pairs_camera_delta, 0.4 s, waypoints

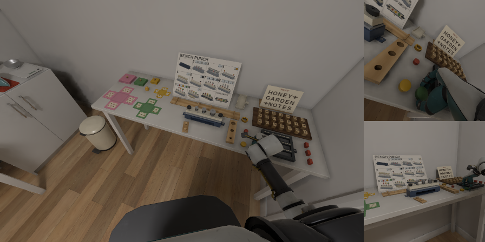R 401 142 792, 1 62 79, 50 -69 53, 34, tips 15 20 125, 24 69 126, 7 70 126, -10 40 66, -21 39 59. Base. Camera 1517, 0 -64 -77

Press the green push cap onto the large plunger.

position x=+0 y=+0 z=+1 rotation rx=+0.1 ry=+0.1 rz=+0.0 grip=-18 thumb thumb_x=+1 thumb_y=+20 thumb_z=-5 index index_x=-1 index_y=-10 index_z=-3 middle middle_x=-1 middle_y=-9 middle_z=-3 ring ring_x=+0 ring_y=+0 ring_z=-3 little little_x=+0 little_y=+0 little_z=-3
